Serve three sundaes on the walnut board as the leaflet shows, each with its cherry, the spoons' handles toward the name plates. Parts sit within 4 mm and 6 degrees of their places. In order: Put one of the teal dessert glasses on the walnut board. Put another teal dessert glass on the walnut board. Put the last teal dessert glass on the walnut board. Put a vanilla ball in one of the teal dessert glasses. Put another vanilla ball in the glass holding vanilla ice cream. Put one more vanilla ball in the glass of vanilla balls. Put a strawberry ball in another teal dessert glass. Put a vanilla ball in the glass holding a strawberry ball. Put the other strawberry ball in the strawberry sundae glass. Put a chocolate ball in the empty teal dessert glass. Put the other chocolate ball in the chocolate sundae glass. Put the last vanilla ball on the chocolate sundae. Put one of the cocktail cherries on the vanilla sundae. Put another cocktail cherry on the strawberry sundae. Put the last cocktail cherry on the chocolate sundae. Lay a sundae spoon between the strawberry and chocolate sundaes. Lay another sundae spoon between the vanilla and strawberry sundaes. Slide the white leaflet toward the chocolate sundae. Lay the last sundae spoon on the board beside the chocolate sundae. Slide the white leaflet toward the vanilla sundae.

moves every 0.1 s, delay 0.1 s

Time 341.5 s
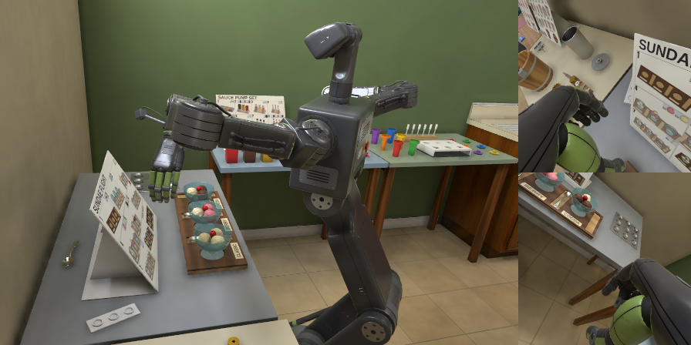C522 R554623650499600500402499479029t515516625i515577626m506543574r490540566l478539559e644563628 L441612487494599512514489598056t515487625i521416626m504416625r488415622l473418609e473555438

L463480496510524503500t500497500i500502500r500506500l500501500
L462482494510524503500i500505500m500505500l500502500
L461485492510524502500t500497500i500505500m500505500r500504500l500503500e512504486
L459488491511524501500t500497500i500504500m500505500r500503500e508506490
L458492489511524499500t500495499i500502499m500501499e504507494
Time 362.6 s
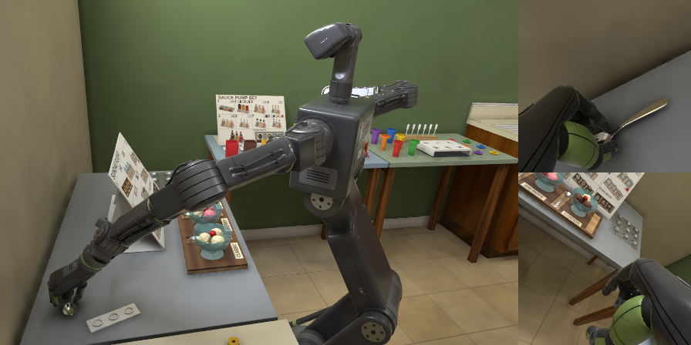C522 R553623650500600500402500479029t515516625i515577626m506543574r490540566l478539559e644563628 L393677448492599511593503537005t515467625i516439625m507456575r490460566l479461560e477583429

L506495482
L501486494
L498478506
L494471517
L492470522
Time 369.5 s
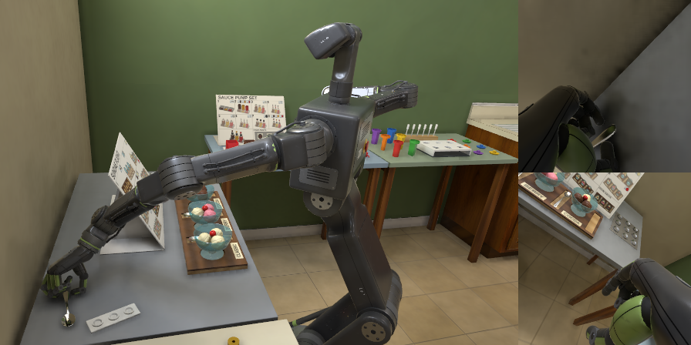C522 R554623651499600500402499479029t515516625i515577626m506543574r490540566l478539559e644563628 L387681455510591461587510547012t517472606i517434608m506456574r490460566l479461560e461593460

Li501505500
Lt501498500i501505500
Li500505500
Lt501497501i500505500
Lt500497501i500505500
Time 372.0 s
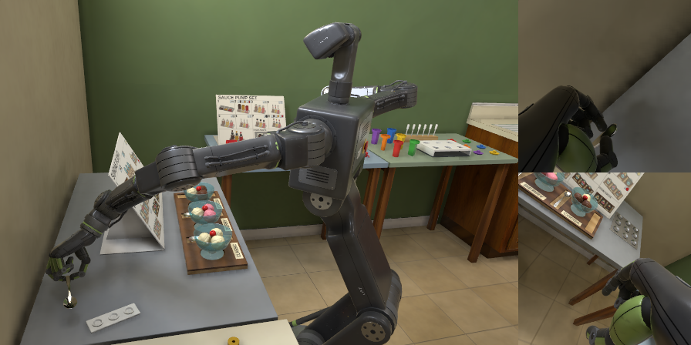C522 R553623651500600500402500479029t515516625i515577626m506543574r490540566l478539559e644563628 L390669456509591460589511544001t518466606i519443608m507456566r490458558l478459553e461585454

L549477497501515500500t500497498i501505498m500499499r500499499l500500499
L550475512501516500500t500496498m500499498r500499498
L546475525501516500500t500495497i501506497m500499498l500500498
L542477535500515499500i501507496m500500498
L538479541500514499500t500494497
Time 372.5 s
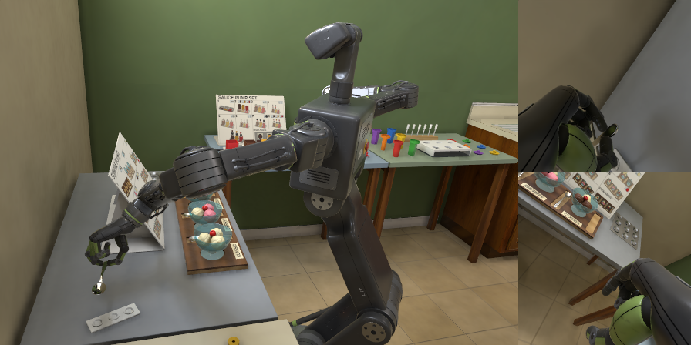C522 R554623650499600500402499479029t515516625i515577626m506543574r490540566l478539559e644563628 L414657461496592460598512518002t518466606i519444608m507455564r490457557l478459551e476576430

L535481545500514499500
L532483548500514499500r500499499
L529485549500514499500
L527488551501514499500e481493523
L525490553501515500500t499496498i501506497l500499500
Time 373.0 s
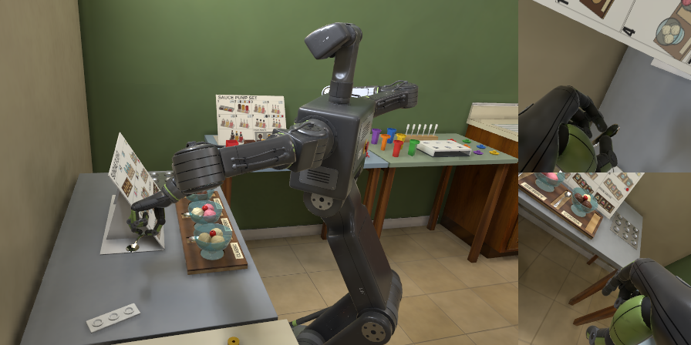C522 R554623650499600500402500479029t515516625i515577626m506543574r490540566l478539559e644563628 L431648486487592463599511492001t518465606i519444608m507455563r490457556l478459551e475574431

L523491554500515500500t500498499i501504498
L521494555500514499500t499499499i500503498m500500501r500501501l501500501
L519495556501514499500i501503498
L517496556501514499500m500500502r500501502l501501502
L515497556501515499500e483496547
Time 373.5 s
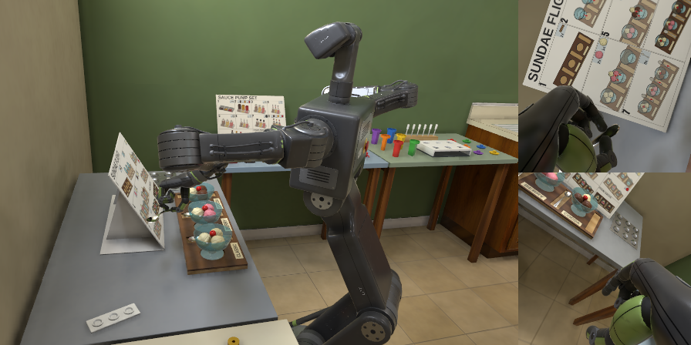C522 R554623651500600500402500479029t515516625i515577626m506543574r490540566l478539559e644563628 L442644516478592468593511466001t518465606i519444608m507455564r490457557l478459552e463573450

L515497556501515500500
L515497556501514500500
L515498556501514500500
L515498556501514500500
L515498555501514499500
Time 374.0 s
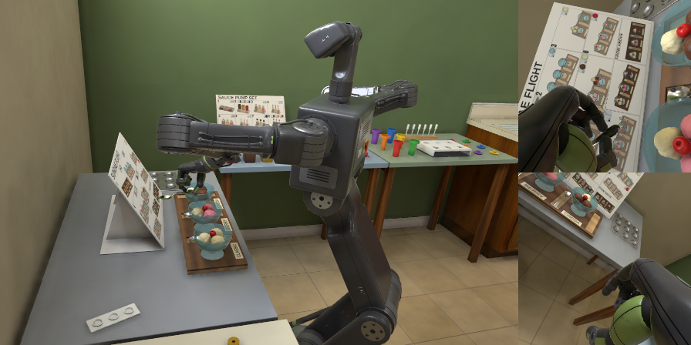C522 R553623651500600500402500479029t515516625i515577626m506543574r490540566l478539559e644562628 L449643547470592476581511443001t517465606i519444608m507455565r490458558l479459553e455572476

L514497555501515499500t500498499i501504498
L514497555501515500500t500497498i501505497m500500499r500500499l500500499
L515497555501514500500i501506496m500500498r500499498l500499499
L515498555501514500500t500496498
L515499555501515500500t500495498i501507496l500499499
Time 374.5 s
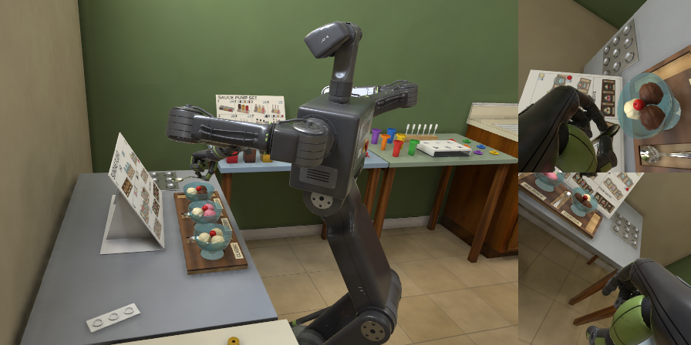C522 R553623651500600500402500479029t515516625i515577626m506543574r490540566l478539559e644562628 L457642578466593484564510423001t518465606i519444608m507455564r490457557l478458552e456572499

L515502554501516500500t500495497
L516505553501516499500
L516511552501516499500
L516516548501515500500e515525528
L513522535501513500500t499497498i500505497e512537517
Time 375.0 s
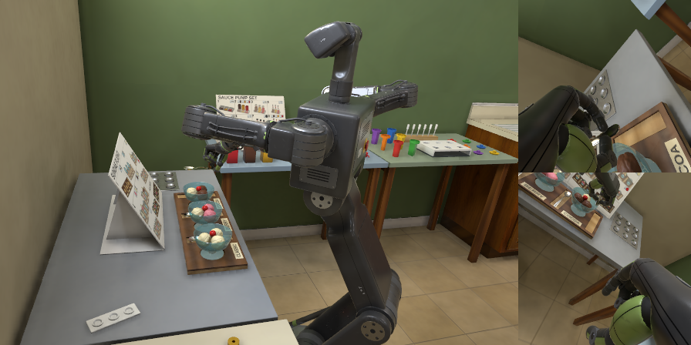C522 R553623651500600500402500479029t515516625i515577626m506543574r490540566l478539559e644562628 L465646608464593494539509409000t518465605i519444608m507455563r490457556l478458551e463575519

L510523520501510500500t499499499i500503498m500500501r500501501l501501501e508536506
L504514508502506500500m500500503r500501502l501501502e505523503
L501505501e502509501
Li501504497r500501502l500501502e500502499
Li500503498
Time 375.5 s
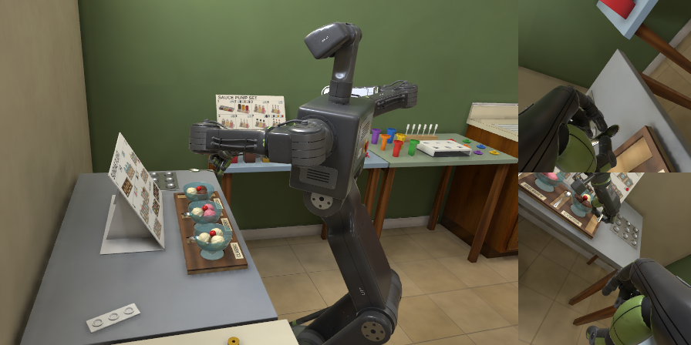C522 R553623651500600500402500479029t515516625i515577626m506543574r490540566l478539559e644563628 L468654617464593500528510405001t517465606i519444608m507455566r490458558l479459553e467588524

L499501498r499500500
L495509496501499496500l500500499e499513493
L491518495502499492500e498519488
L489522494503499490500
L490523495503499492500
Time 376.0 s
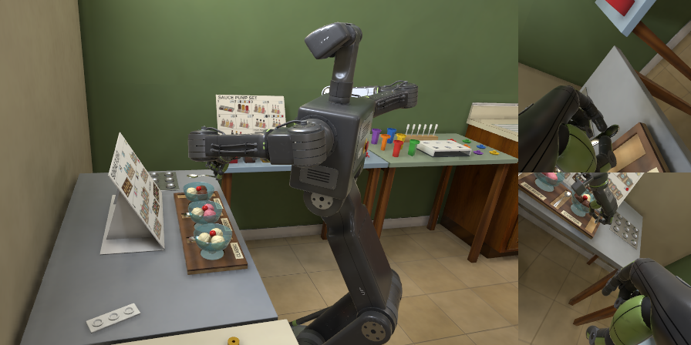C522 R554623651499600500402499479029t515516625i515577626m506543574r490540566l478539559e644563628 L466660616471596501530510405001t517465606i519444608m507455566r490458559l478460553e466593521

L491523495502499494500
L492523496501499496500e504518495
L492522496e505518496
L492521497501500499500e505514499
L494516497e504510500
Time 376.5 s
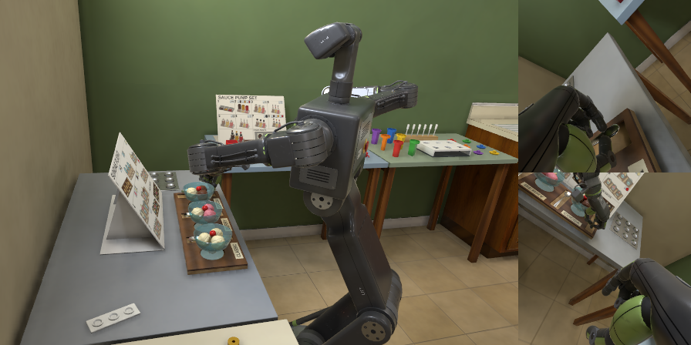C522 R554623651499600500402499479029t515516625i515577626m506543574r490540566l478539559e644563628 L461673614480598503532509406001t517465606i519444608m507455566r490458559l478460553e467602517

L496511497e503506501
L498504498500500500500e502503501
L500500499
hold
hold
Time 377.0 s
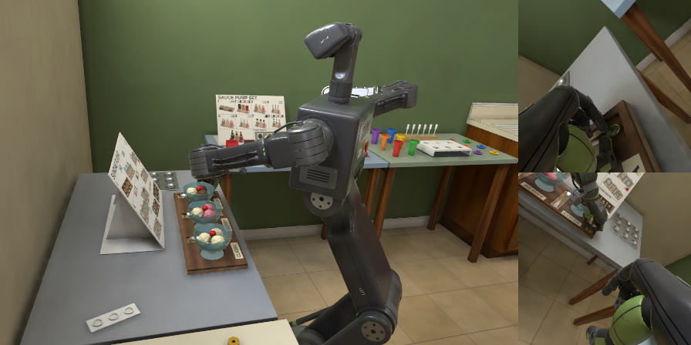C522 R553623651499600500402499479029t515516625i515577626m506543574r490540566l478539559e644563628 L459677614481598503532509406001t517465605i519444608m507455566r490458559l478460553e468605517

hold
hold
hold
L500498498
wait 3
L501498499
L501497500
L501497500500501500500
L501498500
